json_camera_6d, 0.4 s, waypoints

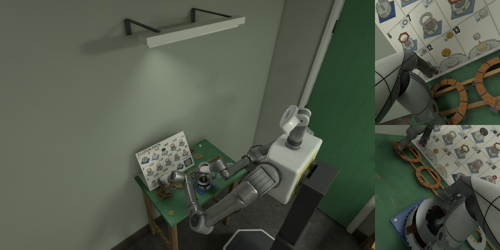R 115 401 1618, 1 80 60, -87 -29 40, 96, tips 10 -3 134, 25 108 136, 6 109 135, -11 107 131. L -150 445 1606, -4 81 59, 79 39 -47, 104, tips 9 10 133, 25 -111 135, 7 -113 136, -11 -44 71. Camera 1377, -1 -80 -61
{"right": {"position": [0.115, 0.401, 1.618], "rotation": [-0.495, 0.526, -0.691, -0.869, -0.286, 0.404], "gripper": 0.096, "thumb": [0.010, -0.003, 0.134], "index": [0.025, 0.108, 0.136], "middle": [0.006, 0.109, 0.135], "ring": [-0.011, 0.107, 0.131]}, "left": {"position": [-0.150, 0.445, 1.606], "rotation": [0.609, -0.446, 0.655, 0.792, 0.389, -0.471], "gripper": 0.104, "thumb": [0.009, 0.010, 0.133], "index": [0.025, -0.111, 0.135], "middle": [0.007, -0.113, 0.136], "ring": [-0.011, -0.044, 0.071]}}

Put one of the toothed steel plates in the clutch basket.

{"right": {"position": [0.115, 0.400, 1.619], "rotation": [-0.495, 0.526, -0.691, -0.868, -0.286, 0.405], "gripper": 0.080, "thumb": [0.008, 0.002, 0.135], "index": [0.025, 0.105, 0.136], "middle": [0.006, 0.107, 0.136], "ring": [-0.011, 0.106, 0.131]}, "left": {"position": [-0.150, 0.445, 1.606], "rotation": [0.613, -0.444, 0.654, 0.789, 0.392, -0.473], "gripper": 0.104, "thumb": [0.009, 0.010, 0.133], "index": [0.025, -0.112, 0.135], "middle": [0.007, -0.112, 0.135], "ring": [-0.011, -0.044, 0.071]}}
